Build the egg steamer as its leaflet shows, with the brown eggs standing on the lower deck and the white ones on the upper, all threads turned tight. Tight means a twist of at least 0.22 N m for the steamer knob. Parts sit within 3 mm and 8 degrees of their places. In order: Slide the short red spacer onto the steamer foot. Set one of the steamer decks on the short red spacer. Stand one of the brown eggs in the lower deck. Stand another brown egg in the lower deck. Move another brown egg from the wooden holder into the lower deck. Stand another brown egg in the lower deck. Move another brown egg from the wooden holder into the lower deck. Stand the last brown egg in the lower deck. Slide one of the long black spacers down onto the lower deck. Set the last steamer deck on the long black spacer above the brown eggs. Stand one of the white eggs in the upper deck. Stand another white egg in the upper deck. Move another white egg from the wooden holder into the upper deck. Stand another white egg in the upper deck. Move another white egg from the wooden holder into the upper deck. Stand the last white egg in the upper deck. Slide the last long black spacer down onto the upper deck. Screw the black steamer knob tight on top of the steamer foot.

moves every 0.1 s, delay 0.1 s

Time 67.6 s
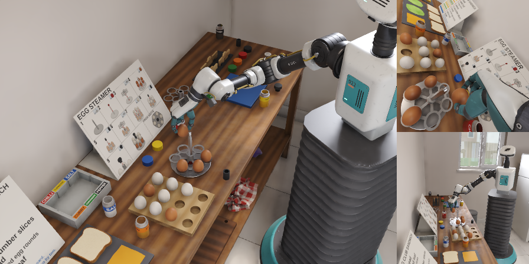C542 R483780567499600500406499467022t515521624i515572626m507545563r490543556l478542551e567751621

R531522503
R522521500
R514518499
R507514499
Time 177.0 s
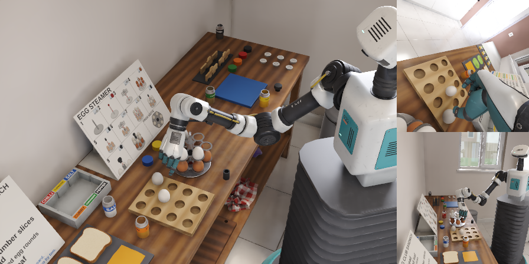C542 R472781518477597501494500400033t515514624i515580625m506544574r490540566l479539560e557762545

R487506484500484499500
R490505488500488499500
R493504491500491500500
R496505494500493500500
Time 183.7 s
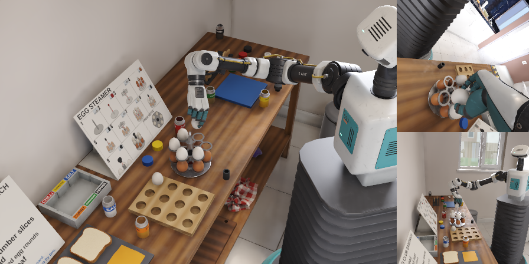C542 R495773569480598494528500404022t515521624i515572625m507545562r490542556l478542551e573735596

R501509499
R502504499
R502502499
hold
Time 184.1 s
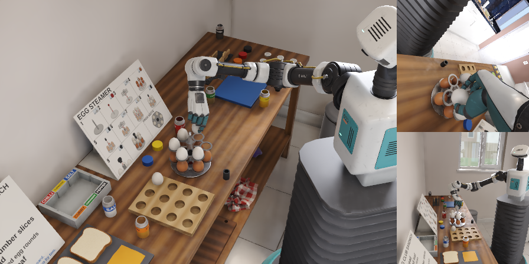C542 R495778569480598494528500404022t515521624i515572625m507545562r490542556l478542551e573738595

Rt502515497r500501500
hold
hold
R501506499
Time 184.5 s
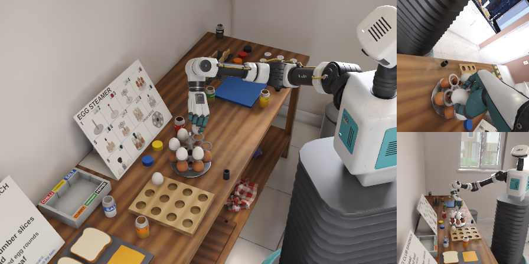C542 R495779569480598494528500404022t515521624i515572625m507545562r490543556l478542551e574738595

R502513498
R502515498
R501512499
R501509499
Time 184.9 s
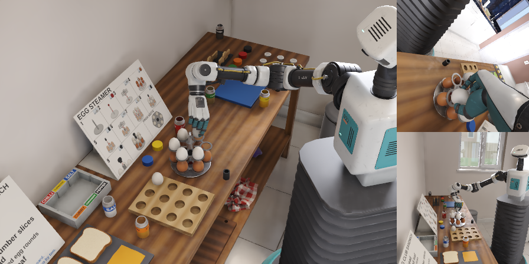C542 R496784569480598494528500404022t516521624i515572625m507545562r490543556l478542551e574741593

R501506499t501511498i501489498
Rt500504500i500496500
R501499499t500499500i500501500
Rt500497500i500503500
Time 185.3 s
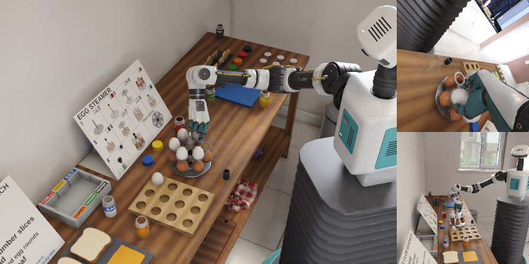C542 R496787569480598494528500404023t516521624i515572625m507545562r490543556l478542551e574742592

Rt500495500i500505500
Rt500494500i500507500m500499505r500498503l500498504
Rt500496500i500504500m500498507r500497504l500499503
Ri500502500m500499508r500498506l501498505
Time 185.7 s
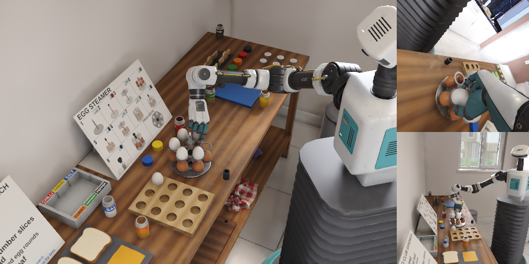C542 R496787569480598494528500404030t515516624i515577625m507545563r490542557l478542551e574742592

Rm500500506l501499502
Rm500500505l500500502
Rr500500502l500500502
Rr500500502
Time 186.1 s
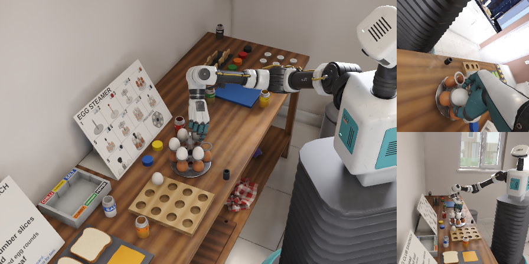C542 R496787569480598494528500404032t515514624i515579625m507543572r490540562l478540556e574742592

Rt500501500r500500502
R501496499r500500502l500500502
R501487499r500500502
R501476499500501500500
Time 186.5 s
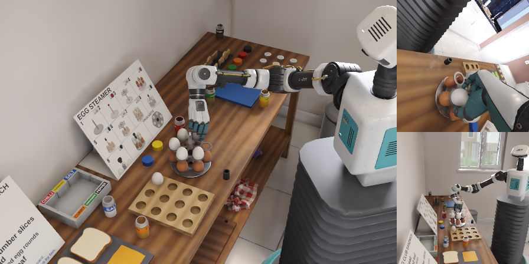C542 R496786569480598494528500404032t515514624i515579625m507543574r490540565l478540558e574742592

R499464498500503500500
R496456494500506500500l501499501
R491458487500512500500
R486465481499518500500
